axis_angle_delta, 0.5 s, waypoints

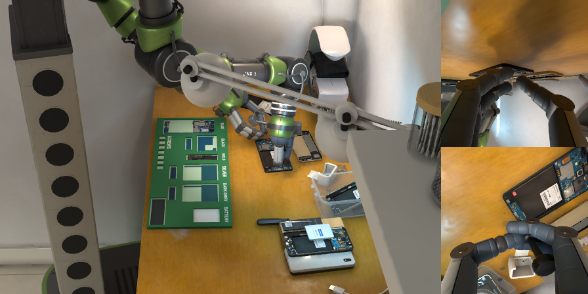R 410 -146 45, 11 15 -98, 53 83 18, 0, tips 0 4 125, 12 -1 128, -12 4 128. L 406 12 27, 48 -67 -57, 84 54 7, 4, tips 0 11 146, 12 -10 147, -12 -10 147. Base. Camera -116 -1398 1054, 23 78 -58, 96 -28 0

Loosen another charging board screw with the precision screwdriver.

right position: 1.7 0.1 -0.1; rotation: -0.01 0.00 1.00 77.1; gripper: 0.1; thumb: 0.0 1.4 -1.3; index: 0.0 -1.4 -1.0; middle: 0.0 -1.1 -0.7
left position: 0.0 0.0 -0.2; rotation: 0.63 0.78 0.00 0.9; gripper: 0.5; thumb: 0.0 0.1 0.1; index: 0.0 -0.2 0.1; middle: 0.0 0.0 0.0
base: 0.0 0.0 0.0
